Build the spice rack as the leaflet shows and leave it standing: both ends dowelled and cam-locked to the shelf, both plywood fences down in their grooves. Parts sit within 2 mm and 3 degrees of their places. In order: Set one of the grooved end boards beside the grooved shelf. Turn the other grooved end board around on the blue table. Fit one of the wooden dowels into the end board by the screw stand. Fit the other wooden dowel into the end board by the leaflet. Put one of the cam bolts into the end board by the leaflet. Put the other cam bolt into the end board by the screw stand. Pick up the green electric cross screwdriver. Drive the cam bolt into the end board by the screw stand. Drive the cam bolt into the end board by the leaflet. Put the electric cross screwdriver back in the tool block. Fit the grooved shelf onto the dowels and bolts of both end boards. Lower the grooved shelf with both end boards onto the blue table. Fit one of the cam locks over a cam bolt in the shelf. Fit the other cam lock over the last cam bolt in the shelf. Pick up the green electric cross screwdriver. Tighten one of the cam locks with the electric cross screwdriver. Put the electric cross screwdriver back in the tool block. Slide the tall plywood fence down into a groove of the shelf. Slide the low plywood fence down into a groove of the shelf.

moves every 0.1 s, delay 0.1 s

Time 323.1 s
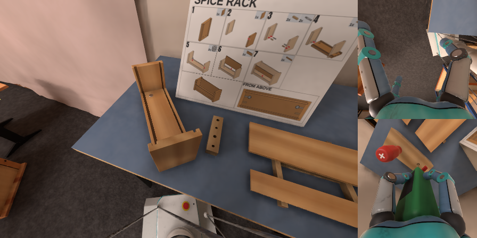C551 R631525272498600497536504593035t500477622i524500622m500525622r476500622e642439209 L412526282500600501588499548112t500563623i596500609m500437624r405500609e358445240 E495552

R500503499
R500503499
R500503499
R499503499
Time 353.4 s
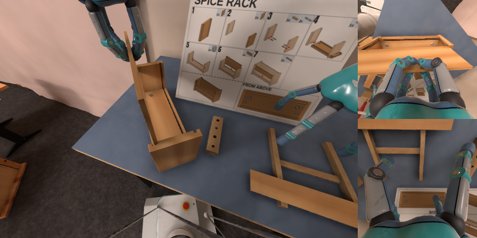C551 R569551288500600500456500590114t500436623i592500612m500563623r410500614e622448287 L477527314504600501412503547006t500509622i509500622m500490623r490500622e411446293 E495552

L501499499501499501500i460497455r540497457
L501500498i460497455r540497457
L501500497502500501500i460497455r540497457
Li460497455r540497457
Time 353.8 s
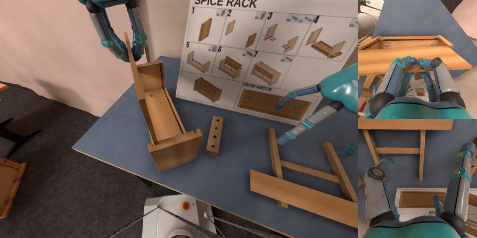C551 R569551288500600500456500590114t500436623i592500612m500563623r410500614e622448287 L477527314503600502411502546006t500509622i509500622m500490623r490500622e411446293 E495552

Li460497455r540497457
Li460497455r540497457
Li460497455r540497457
Li460497455r540497457
Li460497455r540497457
L500500499i460497455r540497457
Li460497455r540497457
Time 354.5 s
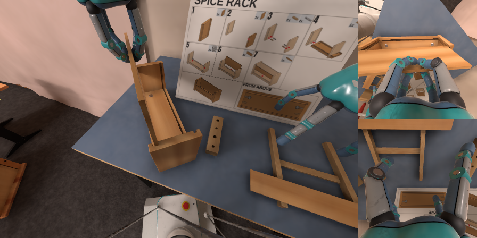C551 R569551288500600500456500590114t500436623i592500612m500563623r410500614e622448287 L477527314503600502411502546006t500509622i509500622m500490623r490500622e412445293 E495552

Li460497455r540497457
Li460497455r540497457
Li460497455r540497457
Li460497455r540497457
L500498500502500501500i460497455r540497457
L500496501503501502500i460497455r540497457
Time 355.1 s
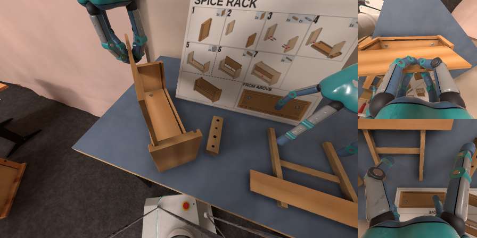C551 R569551288500600500456500590114t500436623i592500612m500563623r410500614e622448287 L477528314503600502411502546006t500509622i509500622m500490623r490500622e412446293 E495552

L501495502503501502500i460497455r540497457
L501498500503500502500i460497455r540497457
Li460497455r540497457
Li460497455r540497457
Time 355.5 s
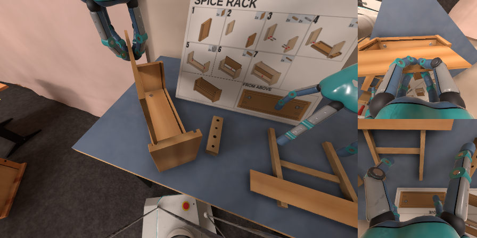C551 R569551288500600500456499590114t500436623i592500612m500563623r410500614e622448287 L477527315501600505412498547006t500509622i509500622m500490623r490500622e413444293 E495552

L501499499i460497455r540497457
L501499499502499500500i460497455r540497457
Li460497455r540497457
L500499499501500500500i460497455r540497456
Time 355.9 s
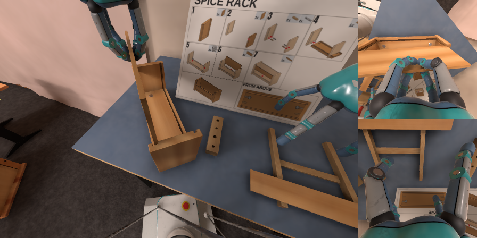C551 R569551288500600500456500590114t500436623i592500612m500563623r410500614e622448287 L478527314501600506411498546006t500509622i509500622m500490623r490500623e413444293 E495552

L500499499501501501500i460497455r540497456
Li460497455r540497457
L499499499501501500500i460497455r540497457
Li460497455r540497457
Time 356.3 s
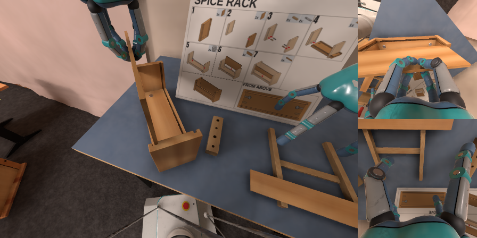C551 R569551288500600500456500590114t500436623i592500612m500563623r410500614e622448287 L478527314500600506412497547006t500509622i509500622m500490623r490500622e413444293 E495552

Li460497455r539497457
Li460497455r539497457
L501500499502500501500i460497455r539497457
L501501498503500501500i460497455r539497457e505496500
L501501497i460497455r539497457
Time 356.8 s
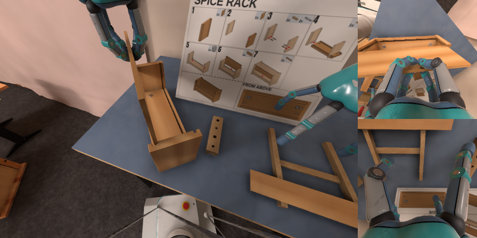C551 R569551288500600500456500590114t500436623i592500612m500563623r410500614e622448287 L477527314501600507412497547006t500509622i509500622m500490623r490500622e413444293 E495552

Li460497455r539497457
Li460497455r539497457
Li460497455r539497457
Li460497455r539497457
L500498500502500501500i460497455r539497457
L500496500503500502500i460497455r539497457
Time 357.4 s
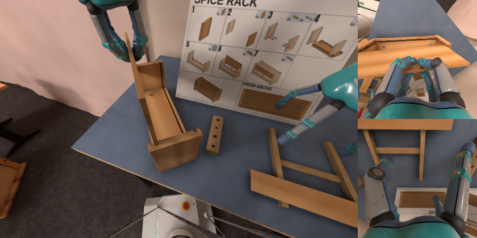C551 R569550288500600500456499590114t500436623i592500612m500563623r410500614e622448287 L478527314500600508412497547006t500509622i509500622m500490622r491500622e414443293 E495552

L500496500503501502500i460497455r539497457
L500498500503501501500i460497455r539497457
L499500500503500501500i460497455r539497457
L500499500i460497455r539497457
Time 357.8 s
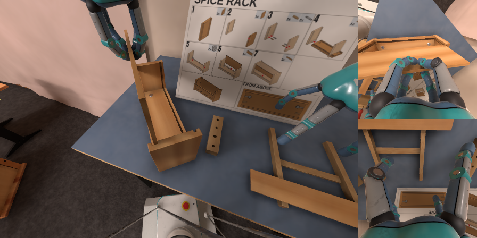C551 R569550288500600500456499590114t500436623i592500612m500563623r410500614e622448287 L478526314499600510412494548006t500509622i509500622m500490622r491500622e414442293 E495552

L501499500502499500500i460497455r539497457
Li460497455r539497457
Li460497455r539497457
Li460497455r539497457
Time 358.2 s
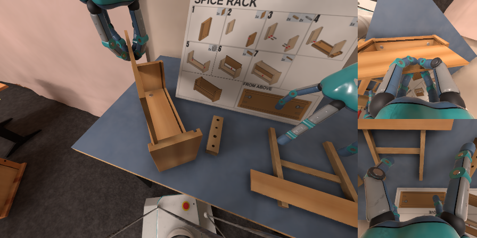C551 R569550288500600500456500590114t500436623i592500612m500563623r410500614e622448287 L478526314499599511412494547006t500509622i509500622m500490622r491500622e414442293 E495552

L500499499501501501500i460497455r539497457
L499499499i460497455r539497457
Li460497454r539497457
L499499499501501500500i460497454r539497457
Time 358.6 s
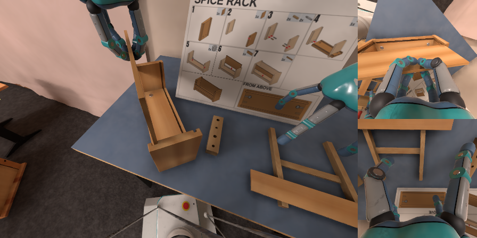C551 R569550288500600500456500590114t500436623i592500612m500563623r410500614e622448287 L478526314499599511412493548006t500509622i509500622m500490622r491500622e414442293 E495552

Li460497454r539497457
Li460497454r539497457
L501499499502499501500i460497454r539497457
L501500498503499501500i460497454r539497457
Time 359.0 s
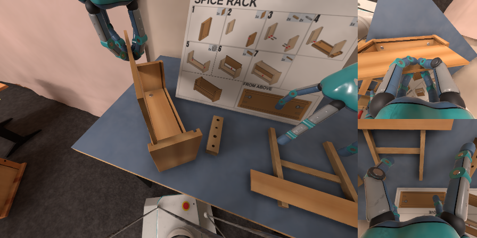C551 R569550288500600500456500590114t500436623i592500612m500563623r410500614e622448287 L477526314499599511412494548006t500509622i509500622m500490622r491500622e414442293 E495552

L501501497503500501500i460497454r539497457
Li460497454r539497457
Li460497454r539497457
Li460497454r539497457
Li460497454r539497457
L500498500502500501500i460497454r539497457
L500496500503501501500i460497454r539497457
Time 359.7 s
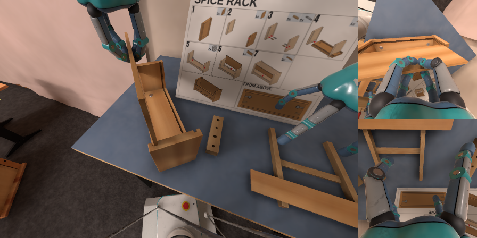C551 R569550288500600500456500590114t500436623i592500612m500563623r410500614e622448287 L478527314498599513412492547006t500509622i509500622m500490622r491500622e415441293 E495552

L500496501503501502500i460497454r539497457
L500499501503500502500i460497454r539497457
L500500500503500501500i460497454r539497457
L500500499i460497454r539497457
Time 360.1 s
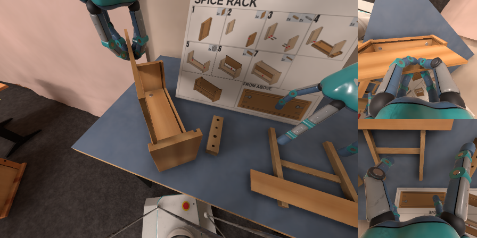C551 R569550288500600500456499590114t500436623i592500612m500563623r410500614e622448287 L478526314497599515413490548006t500509622i509500622m500490622r491500622e416441293 E495552

L500499499502499500500i460497454r539497457
L501499499i460497454r539497457
Li460497454r539497457
L500499500501500501500i460497454r539497457
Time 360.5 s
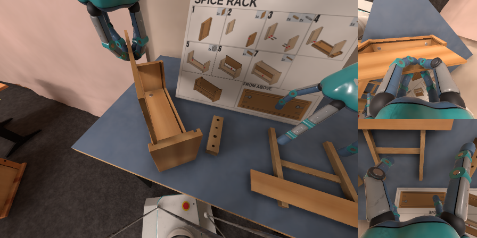C551 R569550288500600500456500590114t500436623i592500612m500563623r410500614e622448287 L478526314497599516412490547006t500509622i509500622m500490622r491500622e416441293 E495552

L500499499501501501500i460497454r539497457
Li460497454r539497457
L499500499i460497454r539497457
L498500499501501500500i460497454r539497457
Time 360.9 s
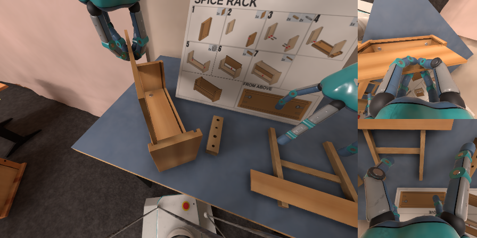C551 R569550288500600500456500590114t500436623i592500612m500563623r410500614e622448287 L478526314497599516413489548006t500509622i509500622m500490622r491500622e416440293 E495552

Li460497454r539497457
L500499499i460497454r539497457
L501499499502499501500i460497454r539497457
L502500498503499501500i460497454r539497457
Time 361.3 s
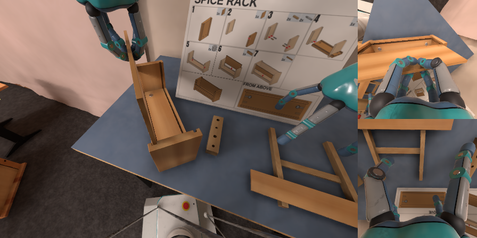C551 R569550288500600500456500590114t500436623i592500612m500563623r410500614e622448287 L477526314497599516413490548006t500509622i509500622m500490622r491500622e415441293 E495552

L501501497503500501500i460497454r539497457
Li460497454r539497457
Li460497454r539497457
Li460497454r539497457
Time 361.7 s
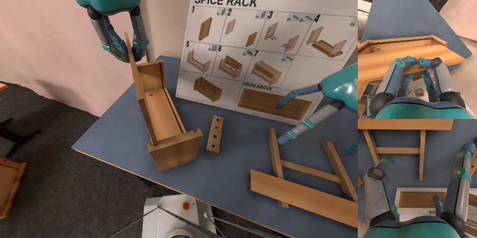C551 R569550288500600500456500590114t500436623i592500612m500563623r410500614e622448287 L478527313496598517413489547006t500509622i509500622m500490622r491500622e416441293 E495552

Li460497455r539497458
L500498500502500501500i460497455r539497458
L500496501503501501500i460497455r539497458
L500497501504501502500i460497455r539497458
Li460497455r539497458
L500500500503500501500i460497455r539497458
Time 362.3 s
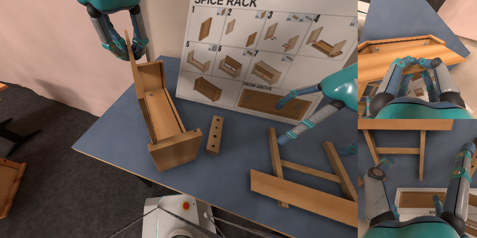C551 R569550288500600500456499590114t500436623i592500612m500563623r410500614e622448287 L478526314495598520413486548006t500509622i509500622m500490622r491500622e416440293 E495552

Li460497455r539497458
L500499500502499500500i460497455m500541455r539497458
L501499500t500474479i460497454r539497458
Li460497455r539497458
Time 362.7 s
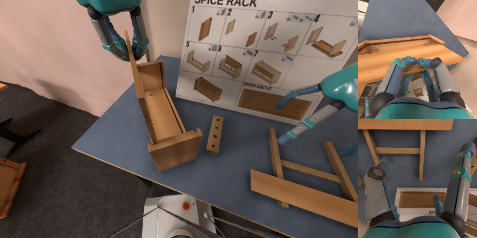C551 R569550288500600500456499590114t500436623i592500612m500563623r410500614e622448287 L478526314495598521413486547006t500509622i509500622m500490622r491500622e417440293 E495552

L500499500i460497455r539497458
L499499499501501501500i460497455r539497458
Li460497455r539497458
Li460497454r539497458
L499499499502501500500i460497454r539497458
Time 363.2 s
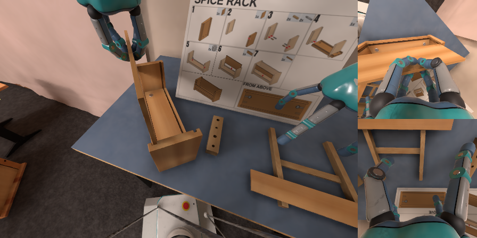C551 R569550288500600500456500590114t500436623i592500612m500563623r410500614e622448287 L478526314495598520413486548006t500509622i509500622m500490622r491500622e417440293 E495552

Li460497454r539497458
L500499499501500501500i460497454r539497458
L501500499502499501500i460497454r539497458
L501501498503500501500i460497454r539497458
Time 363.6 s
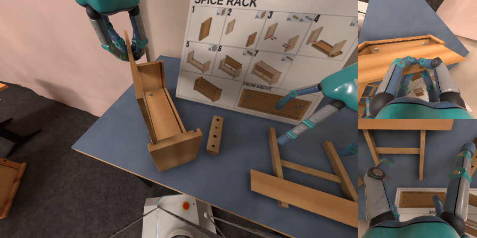C551 R569550288500600500456500590114t500436623i592500612m500563623r410500614e622448287 L477526314495598521413486548006t500509622i509500622m500490622r491500622e416440293 E495552

L501501497i460497454r539497458
L501500497502500501500i460497454r539497458
Li460497454r539497458
L500499499i460497454r539497458
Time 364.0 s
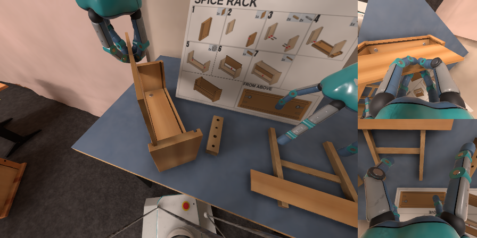C551 R569550288500600500456500590114t500436623i592500612m500563623r410500614e622448287 L478527313495597522413484547006t500509622i509500622m500490622r491500622e417440293 E495552

Li460497454r539497458
L500498500i460497454r539497458
L500496500i460497454r539497458
L499495501i460497454r539497458
L499496502i460497454r539497458
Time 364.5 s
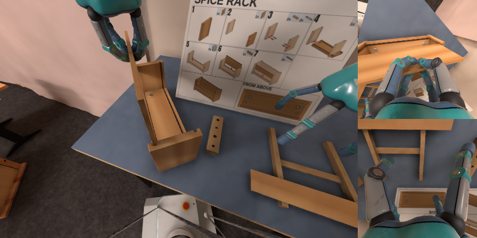C551 R569550288500600500456500590114t500436623i592500612m500563623r410500614e622448287 L478526313494597523413484547006t500509622i509500622m500490622r491500622e417439293 E495552

L499497502i460497454r539497458
Li460497454r539497458
L500498500i460497454r539497458
L500498500501500500500i460497454r539497458
Li460497454m501540455r539497458
Li460497454m501540455r539497458
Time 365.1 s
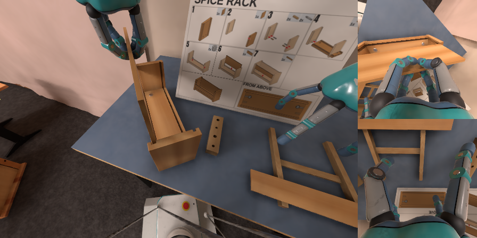C551 R569550288500600500456499590114t500436623i592500612m500563623r410500614e622448287 L477526314494597523413484547006t500509622i509500622m500490622r491500622e417439293 E495552

Li460497454m501540455r539497458
Li460497454m501540455r539497458
Li460497454m501540455r539497458
L500500499501500500500i460497454m501540455r539497458
L500501498502500499500i460497454m501540455r539497458
L500503498i460497454m501540455r539497458
L500504499i460497454m501540455r539497458
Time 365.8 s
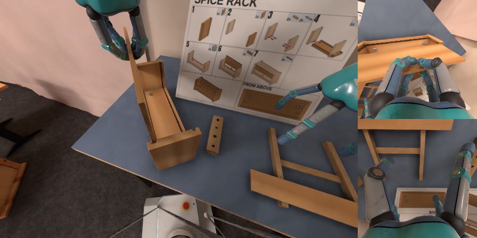C551 R569550288500600500456499590114t500436623i592500612m500563623r410500614e622448287 L477526314495597524413484547006t500509622i509500622m500490622r491500622e417439293 E495552

L500505499i460497454m501540455r539497458
L500506499i460497454m501540455r539497458
L500505499i460497454m501540455r539497458
L500502500i460497454m501540455r539497458
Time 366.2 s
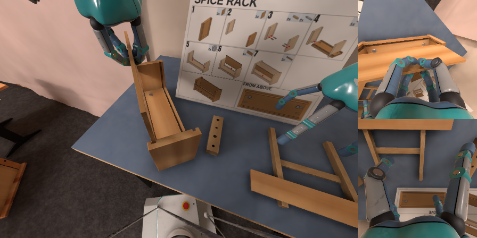C551 R569550288500600500456500590114t500436623i592500612m500563623r410500614e622448287 L477529314495597525413484547006t500509622i509500622m500490622r491500622e417441294 E495552

Li460497454m501540455r539497459
Li460497454r539497459
Li460497454m501540456r539497459
Li460497454m501540456r539497459
Li460497454m501540456r539497459
Li460497454m501540456r539497459
Li460497454m501540456r539497459
Li460497454m501540456r539497459
L500498500i460497454m501540456r539497459
Li460497454m501540456r539497459
Li460497454m501540456r539497459
Li460497454m501540456r539497459
Li460497454m501540456r539497459
L500503500i460497454m501540456r539497459
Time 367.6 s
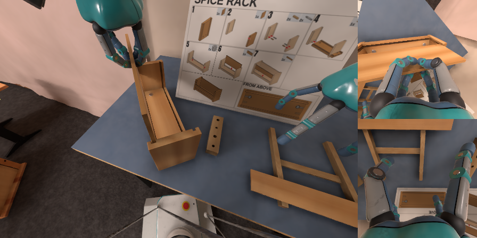C551 R569550288500600500456500590114t500436623i592500612m500563623r410500614e622448287 L477530314495597525413484547006t500509622i509500622m500490622r491500622e417442294 E495552

L500508500i460497454m501540456r538497459e505504502
L500514500499500500500i460497454m501540456r538497459
L500519500i460497454m501540456r538497459
L500524500i460497454m501540456r538497459
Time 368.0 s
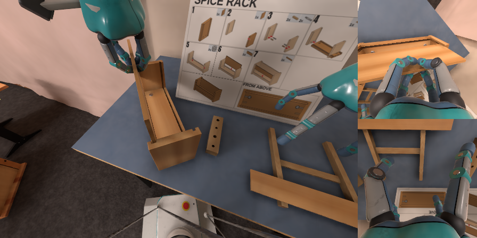C551 R569551288500600501456499590114t500436623i592500612m500563623r410500614e622448287 L477534314495597524413484547006t500509622i509500622m500490622r491500622e418444294 E495552

L500526500i460497454m501540455r538497459
L500524500i460497454m501540456r538497459
L500521500i460497454m501540456r538497460
L500514499i460497454m501540456r538497460
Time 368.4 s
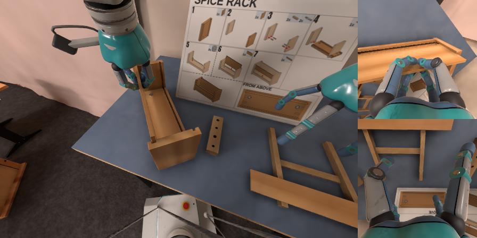C551 R569551288500600500456500590114t500436623i592500612m500563623r410500614e622448287 L477545314495597524413484547006t500509622i509500622m500490622r491500622e420452296 E495552

L500506499i460497454m501540456r538497460e503503501
L500503499i460497454m501540456r538497459
L500503499i460497454m501540456r538497459
L500503499500499500500i460497454m501540456r538497459
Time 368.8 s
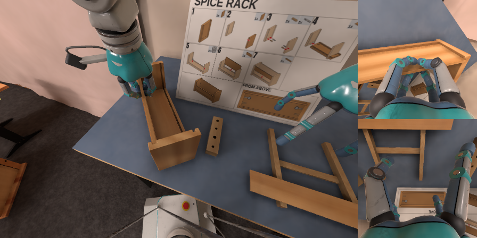C551 R569551288500600501456499590114t500436623i592500612m500563623r410500614e622448287 L477551314496597524413484547006t500509622i509500622m500490622r491500622e421456297 E495552

L500502499t501474480i460497454m501540456r538497459
R500499499 Lt501475480i460497454m501540456r538497459
Lt501475480i460497454m501540456r538497459
Lt501475480i460497454m501540456r538497459
Lt501475480i460497454m501540456r538497459
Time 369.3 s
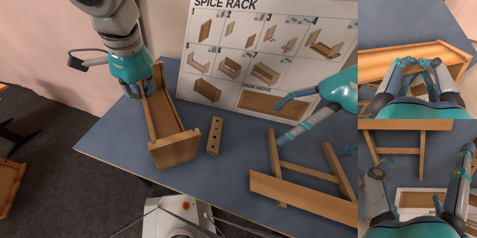C551 R569552288500600500456499590114t500436623i592500612m500563623r410500614e622448287 L477551314496597523413485547006t500509622i509500622m500490623r491500623e421457297 E495552

Lt501475480i460497454m501540456r538497459
Lt501475480i460497454m501540456r538497459
Lt501475480i460497454m501540456r538497459
Lt501475480i460497454m501540456r538497460
Lt501480486i465497467m501535469r533497471
L500500499t500493496i486498492m501514492r513498493
L500499499t500501500i501500500m500499500r499500500
Lt500502500i502500500m500498500r498500500
Lt500503500i504500500m500497500r497500500
Lt500503500i504500500m500496500r496500500
Lt500508500i508500500m500493500r492500500
Lt500509500i508500500m500492500r492500500
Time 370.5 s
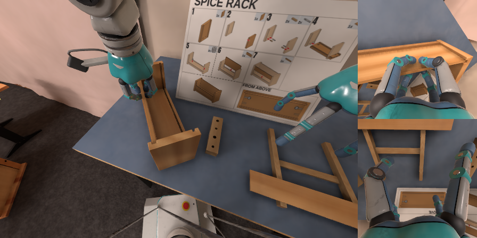C551 R569552288500600500456500590114t500436623i592500612m500563623r410500614e622448287 L477551314495597524413485547014t500513623i513500623m500486623r487500623e421457297 E495552

L500498499t500506500i505500500m500495500r495500500
Lt500501500m500498500
hold
hold
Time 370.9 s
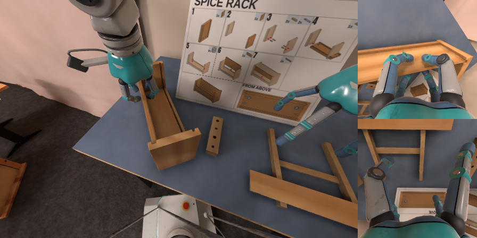C551 R569552288500600500456499590114t500436623i592500612m500563623r410500614e622448287 L477551314495597524413484547027t500520623i519500623m500480623r480500623e421457297 E495552

R500494499e508505494 L500494499e491508499
R500487499e515506489 L500486500e483515497
R500479499e515501488 L499479500e482512496
R500474500e514496488 L499474499e484507495
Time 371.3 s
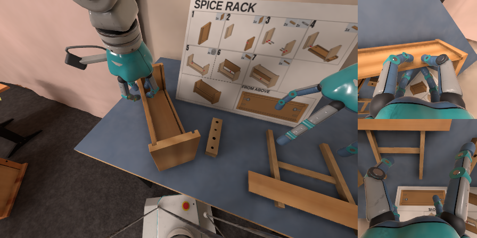C551 R569551288500600500456500590114t500436623i592500612m500563623r410500614e625453285 L477550314495597524413485547026t500519623i519500623m500480623r480500623e417462296 E495552

R500473499e513494488 L500473499e487505494
R500476499e509493491 L500476499e491502495
R500480499e507494493 L500480499e494500495
R500480499e507495493 L500480500e495501495
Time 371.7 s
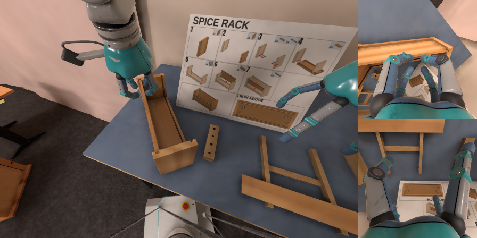C551 R569549288500600501456500590114t500436623i592500612m500563623r410500614e631459280 L477548314496597524413485547026t500519623i519500623m500480623r480500623e411473294 E495552

R500481500e507496492 L500481500e495504494
R500486499e506501492 L500486499e496508492
R500493499e505506493 L500493499e497512492
Re502506496 L500498499e499508496
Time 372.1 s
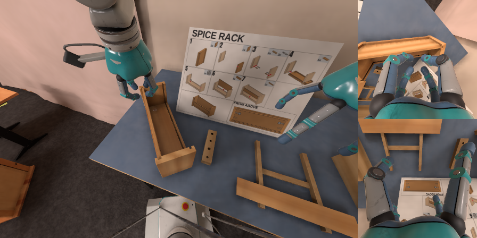C551 R569551288500600500456500590114t500436623i592500612m500563623r410500614e633466276 L477550314496597524413485547026t500519623i519500623m500480623r480500623e409483291 E495552

Le499504499
hold
hold
Rr492500493
Rt500499500i501500499m500502500r495500496
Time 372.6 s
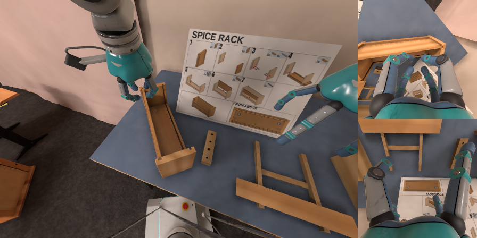C551 R569551288500600501456499590114t500436623i592500612m500563623r410500614e634467275 L477550314496597524413485547026t500519623i519500623m500480623r480500623e409486290 E495552

Rt500496500i493500504m500505500r504500502
Rt500493500i485500509m500507500r515500509
Rt500493500i483500509m500507500r519500511
Ri488500506r515500508
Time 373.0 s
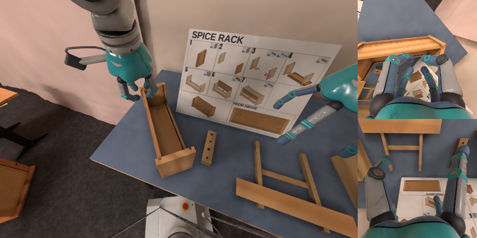C551 R569551288500600501456499590122t500432623i585500618m500568623r413500615e634467275 L477550314496597524413485547026t500519623i519500623m500480623r480500623e409486290 E495552

Rt500498500i495500501
Ri500500499
Ri503500498
R499501498t500505500i499500497m500496500r505500500
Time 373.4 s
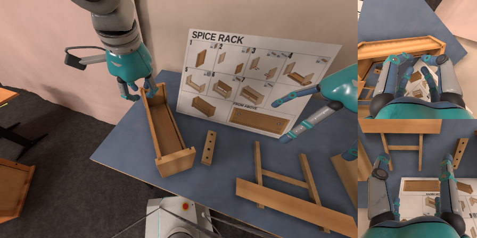C551 R569551288500600501456499590126t500427623i569500626m500573623r427500623e634467275 L477550314496597524413485547026t500519623i519500623m500480623r480500623e409486290 E495552

R493514492t500512500i492500497m500488500r512500500
R487529484t500512500r512500500
R482535474t500510499i495500497m500490499r511500499
R479535465499500500500t500507500i492500499m500490500r511500500
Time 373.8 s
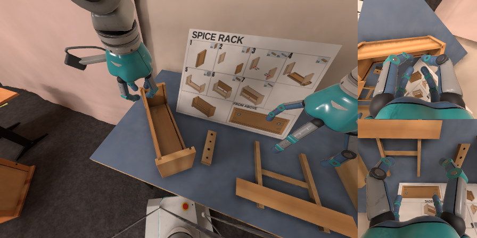C551 R565560284500600500456500590109t500439623i561500624m500561624r439500623e632474278 L477550314496597524413485547026t500519623i519500623m500480623r480500623e409486290 E495552

R480533458499501499500t500505500i489500500m500489500r510500500
R483531456499501499500t500505500i495500500m500495500r505500500
R488526464500500500500t500506500i496500500m500496500r504500500
R493519477501500501500t500498500i497500500m500497500r504500500
